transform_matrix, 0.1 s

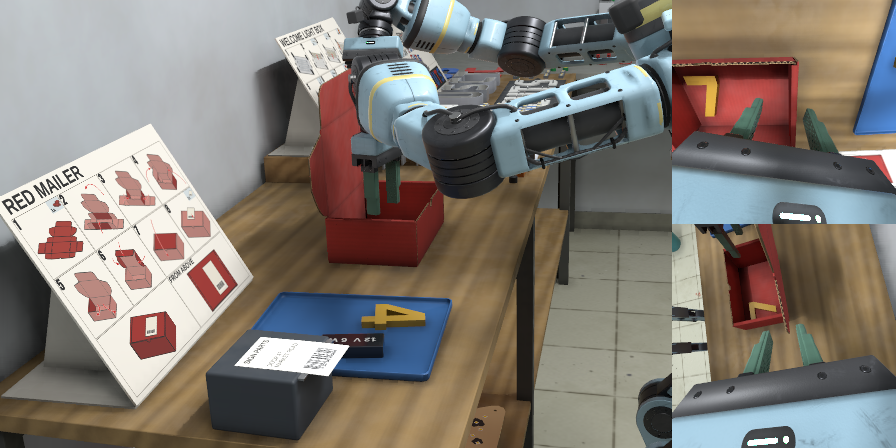R 651 -189 227, -2 58 -81, 100 2 -1, 34. L 552 101 108, 0 0 -100, 25 97 0, 57. Base. Camera 180 1463 541, 30 -90 -31, -95 -30 -6
right matrix: -0.009 1.000 -0.018 0.651 0.815 0.018 0.579 -0.189 0.580 -0.009 -0.815 0.227; gripper: 0.034
left matrix: -0.969 0.247 0.001 0.552 0.247 0.969 -0.004 0.101 -0.002 -0.003 -1.000 0.108; gripper: 0.057
base: 0.000 0.000 0.000

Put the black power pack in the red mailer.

right matrix: -0.008 1.000 -0.019 0.651 0.815 0.018 0.579 -0.189 0.579 -0.011 -0.815 0.226
left matrix: -0.987 0.160 -0.002 0.543 0.160 0.987 -0.006 0.170 0.001 -0.006 -1.000 0.105
